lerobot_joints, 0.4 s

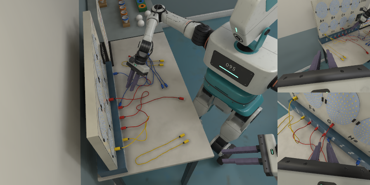R joints 104 90 -103 127 -109 65 39, 459 -380 152, 53 2 -85, 5 -100 0, 24. L joints 141 90 -127 124 -64 44 -21, 463 227 307, 56 -66 -50, -77 -64 0, 24. Torso joints 344. Base. Camera 829 247 1087, -33 -49 -81, -76 65 -8
{"right_j1.pos": 103.5, "right_j2.pos": 89.7, "right_j3.pos": -102.9, "right_j4.pos": 126.9, "right_j5.pos": -109.2, "right_j6.pos": 64.6, "right_j7.pos": 38.7, "right_grip.pos": 19, "left_j1.pos": 140.9, "left_j2.pos": 90.1, "left_j3.pos": -126.7, "left_j4.pos": 124.5, "left_j5.pos": -63.6, "left_j6.pos": 44.1, "left_j7.pos": -20.9, "left_grip.pos": 19, "t1.pos": 343.8, "forward.pos": 0.0, "left.pos": 0.0, "turn_left.pos": 0.0}

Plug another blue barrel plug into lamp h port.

{"right_j1.pos": 97.8, "right_j2.pos": 91.8, "right_j3.pos": -105.7, "right_j4.pos": 104.8, "right_j5.pos": -83.6, "right_j6.pos": 57.4, "right_j7.pos": -19.6, "right_grip.pos": 19, "left_j1.pos": 140.9, "left_j2.pos": 90.0, "left_j3.pos": -126.7, "left_j4.pos": 124.5, "left_j5.pos": -63.7, "left_j6.pos": 44.1, "left_j7.pos": -20.8, "left_grip.pos": 19, "t1.pos": 343.9, "forward.pos": 0.0, "left.pos": 0.1, "turn_left.pos": 0.0}
